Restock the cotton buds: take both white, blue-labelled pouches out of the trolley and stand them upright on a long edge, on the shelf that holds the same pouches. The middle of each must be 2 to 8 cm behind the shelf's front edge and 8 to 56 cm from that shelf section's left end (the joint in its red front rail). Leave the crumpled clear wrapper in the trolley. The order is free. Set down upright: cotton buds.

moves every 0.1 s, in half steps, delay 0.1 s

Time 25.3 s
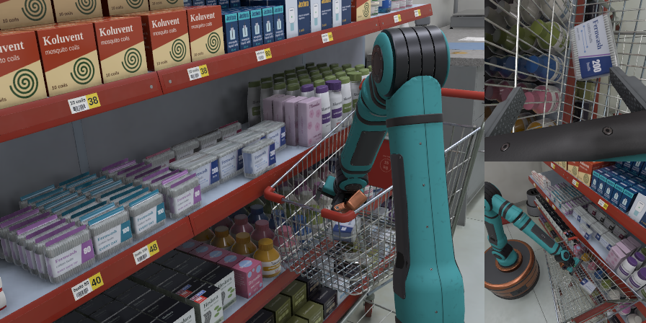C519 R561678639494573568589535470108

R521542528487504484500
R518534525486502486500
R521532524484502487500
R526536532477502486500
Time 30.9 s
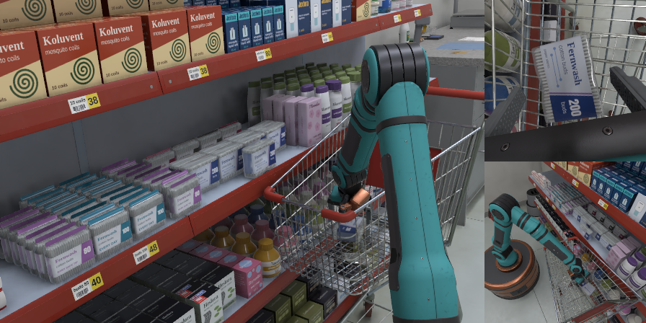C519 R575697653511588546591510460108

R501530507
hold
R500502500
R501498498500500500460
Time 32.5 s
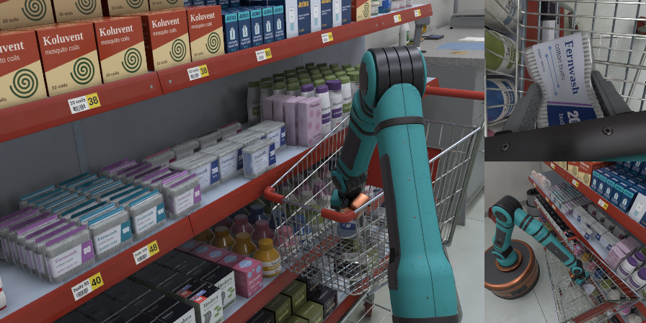C519 R575695653511588547591510460063

R499458493
R500476496
hold
hold
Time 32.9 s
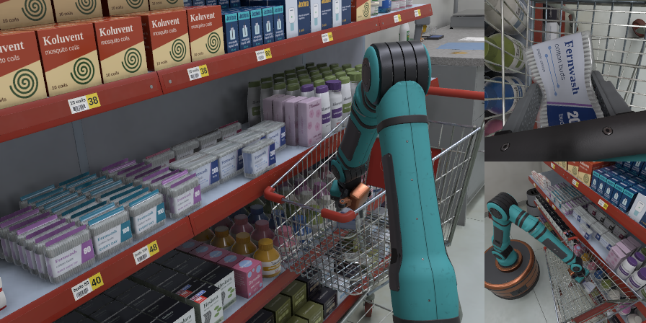C519 R575689652511588546591510460063

hold
hold
R495490491498506504500
R490482483493514506500
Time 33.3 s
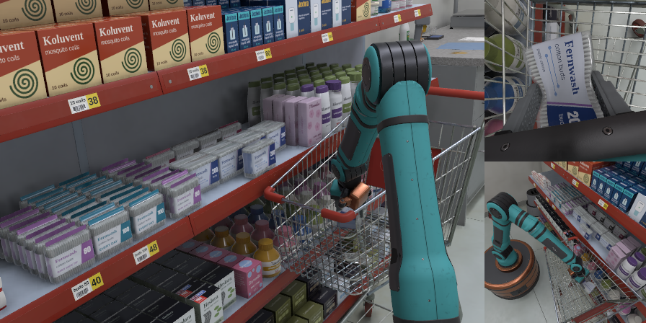C519 R575689652511588546591510460063

R482470471487522510500
R477462462482530512500
R473458456479534515500
R470454451475538518500
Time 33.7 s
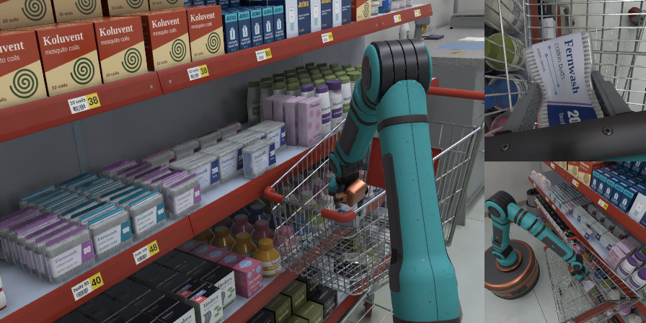C519 R572685648512591539585511448063

R469450450475538520500
R468448448473540519500
R466448447473540519500
R465448449473540519500
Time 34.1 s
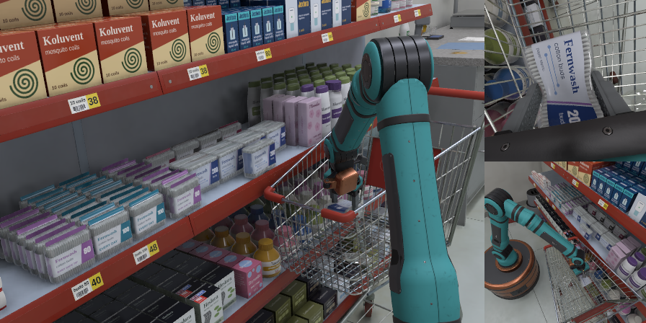C519 R567678640509597524571511430063

R465446449473538519500
R465446449472538521500
R465446449472538521500
R465446449472540521500
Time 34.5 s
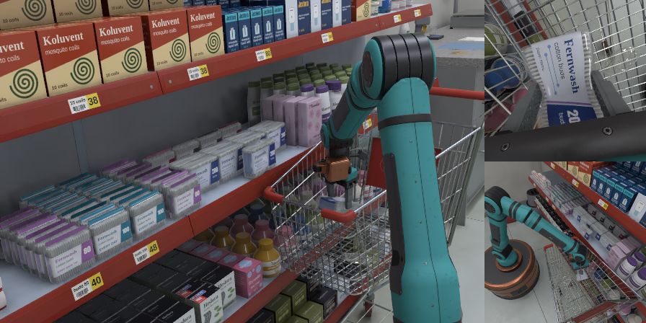C519 R562670632502600509553506416063

R465446449472540521500
R467444449472540521500
R466442451472538521500
R464442451472538521500
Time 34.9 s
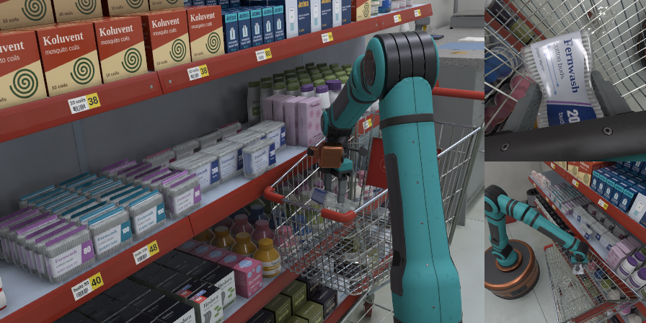C519 R556662624492600495534498406063

R463444452472538521500
R463442452470538520500
R463442452470538520500
R463440452470538520500
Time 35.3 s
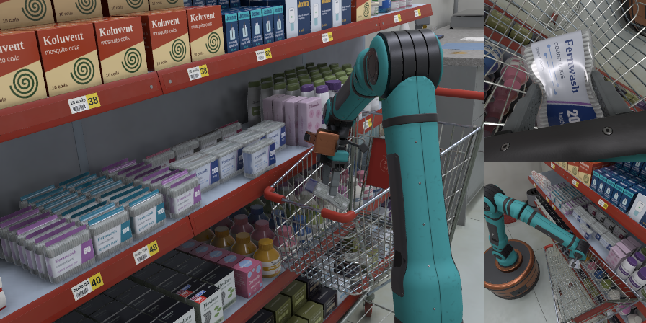C519 R551653617479596483514485402063

R463442454472538521500
R463442454472538521500
R462442456472538521500
R462442456471538518500
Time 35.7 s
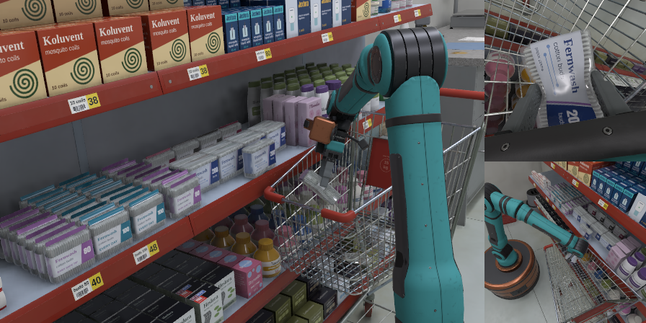C519 R545644610464590474496471404063

R462442456471538518500
R459442457470538520500
R459444457472538521500
R458444459472538521500
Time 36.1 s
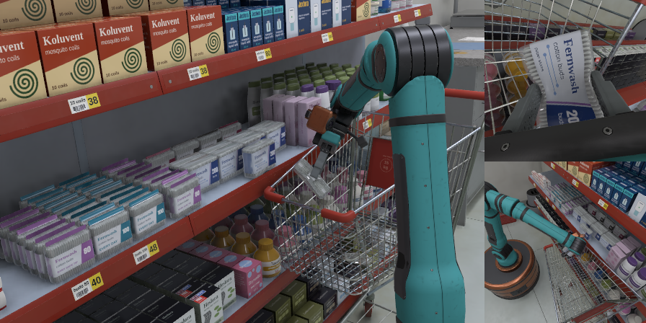C519 R539636603450581470481455413063

R458446459472538521500
R456448460470538520500
R455452462470538520500
R453454461470538520500
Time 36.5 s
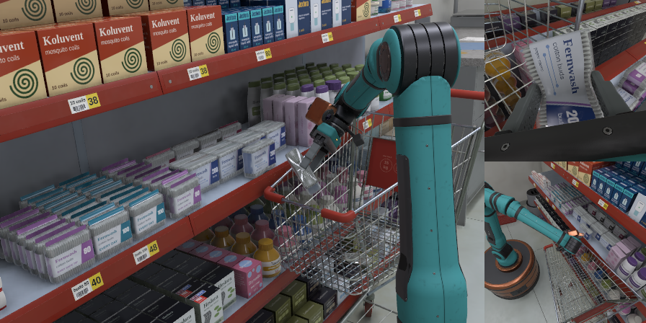C519 R532628597435570470469440426063

R451460462472536521500
R449464462472536521500
R444470464471536523500
R441476465469538522500
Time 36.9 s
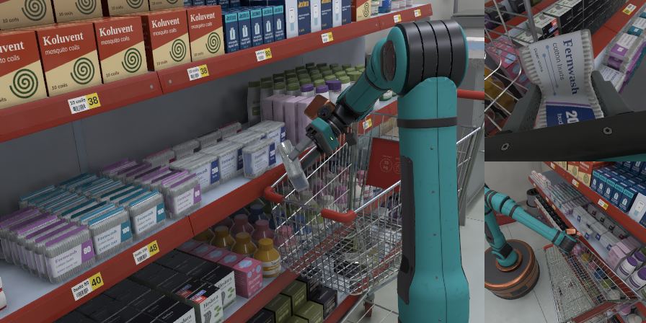C519 R524622591423558474463426444063

R440478467470538520500
R439482468470538520500
R438484472470536520500
R437488474472536521500
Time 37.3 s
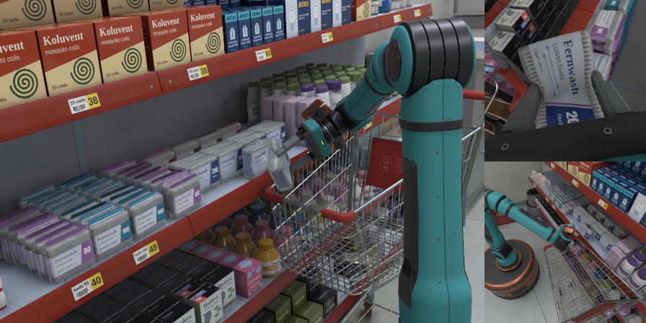C519 R515619586413545483463414465063

R435490480472536521500
R435492484472538521500
R435492490470538520500
R436494497470536520500
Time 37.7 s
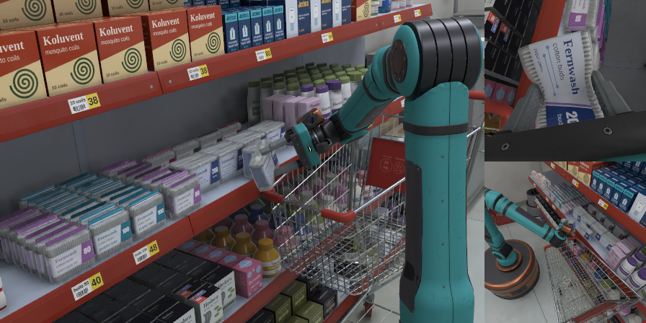C519 R504617583406533494468406486063

R438494504472534521500
R442494510475532520500
R450494516479528515500
R460496518482522512500
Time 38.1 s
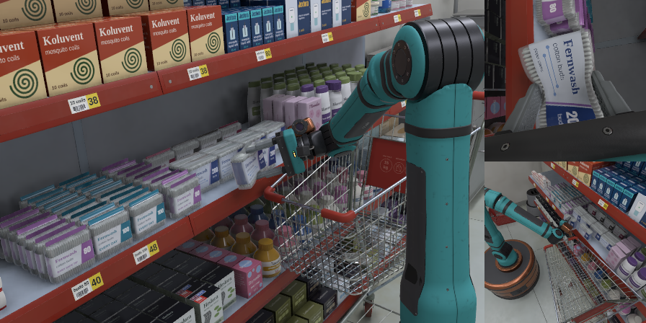C519 R494617584403523508477403506063

R475496513488514508500
R486498507494508504500
hold
hold
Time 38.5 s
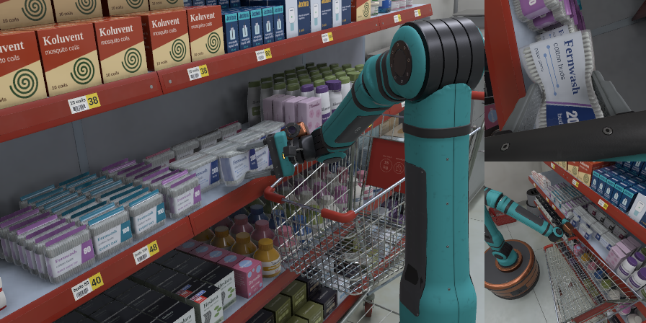C519 R490617587403520514482403514063

hold
R484506508502502501500
R469516517
R455528525502504501500
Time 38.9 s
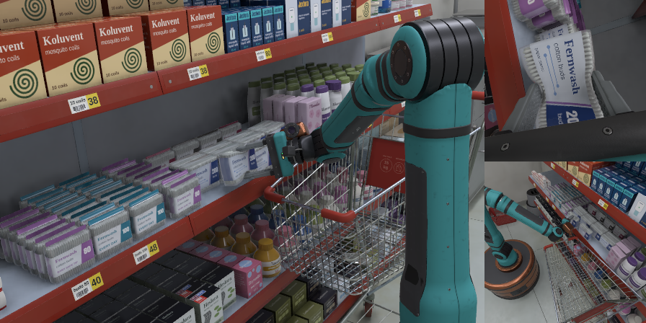C519 R489617587403520515482403514063

R455534525
R466532519502504501500
R478528511
R490518504
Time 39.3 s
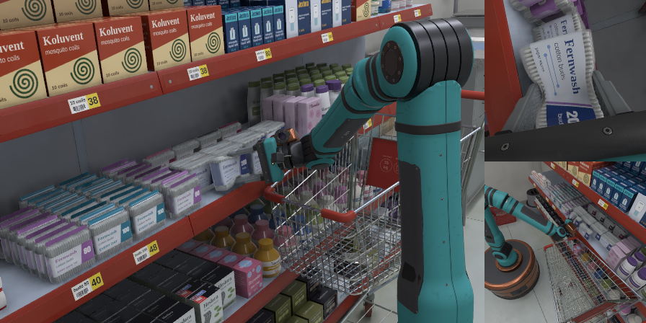C519 R482623591403520516482403514063

R496512500
hold
hold
hold
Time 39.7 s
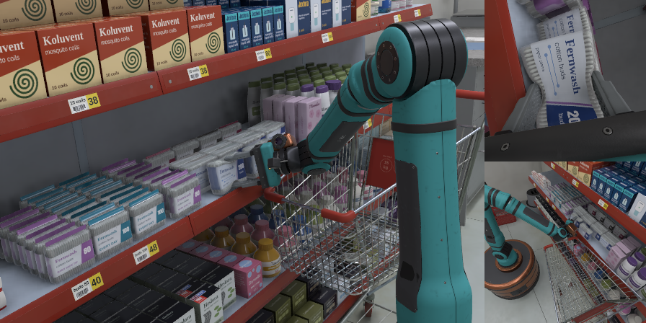C519 R481625591403520517483402514063

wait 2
R499488502
R497478503501500498527
R497478503
hold
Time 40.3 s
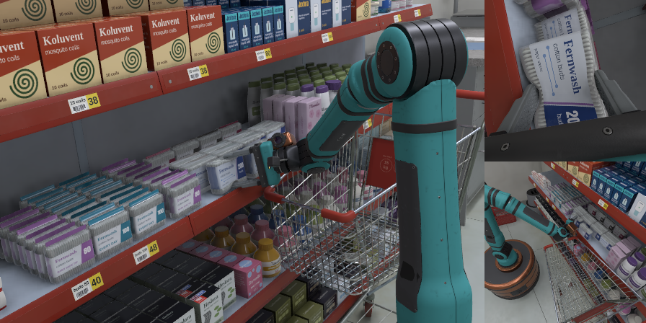C519 R481622592403520517482402513089

R501496498
hold
hold
hold
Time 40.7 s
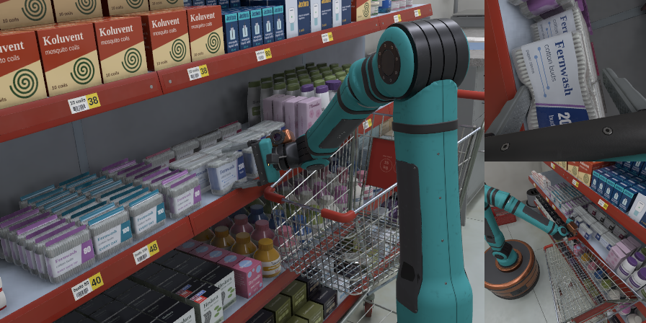C519 R481622592404520517482403513090

R573486459
R646472420500500500510
R679458401
R661452409500500500517
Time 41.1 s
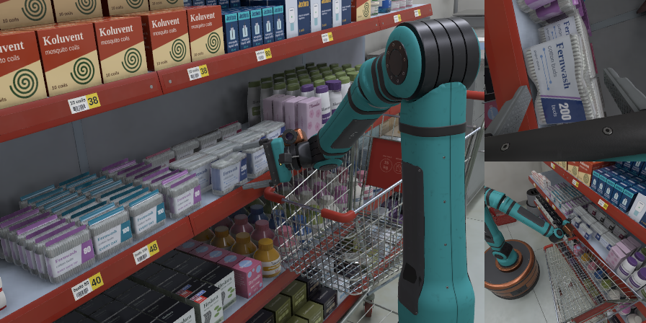C519 R497619584404520517482402513100

R605454440
R563458463
R532468481
hold
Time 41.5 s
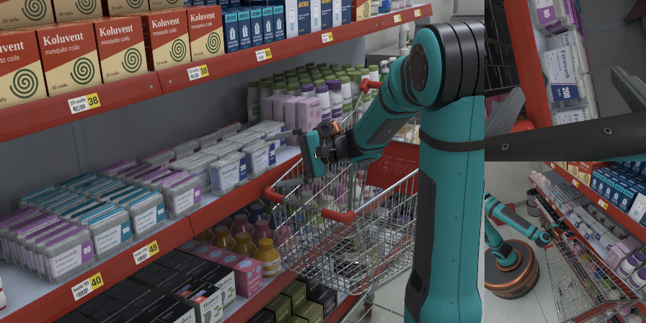C519 R511613576404520517482403514110

hold
R502494496
hold
hold
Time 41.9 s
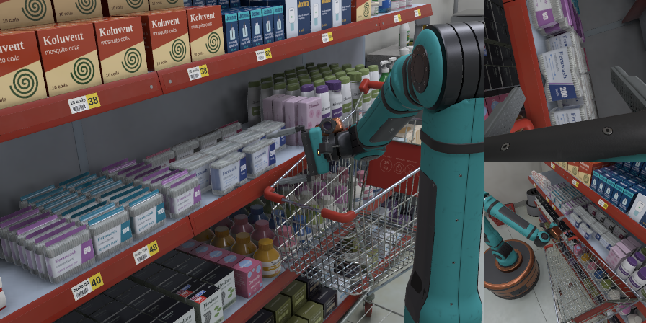C519 R511612575404520517482403514110

R501498498
hold
R501500498
hold
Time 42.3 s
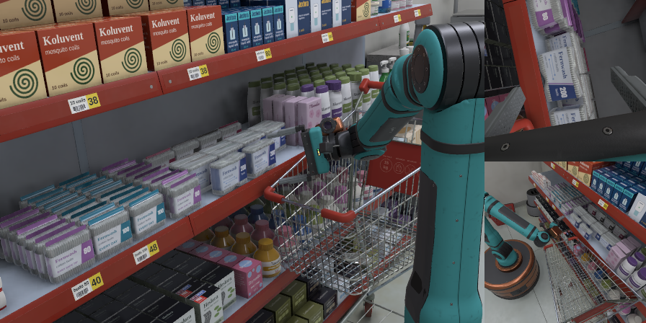C519 R512612575404520517482403514110

hold
hold
hold
hold
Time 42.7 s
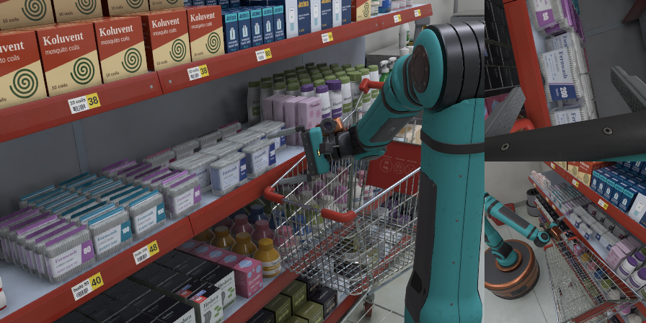C519 R512612575404520517482403514110

done
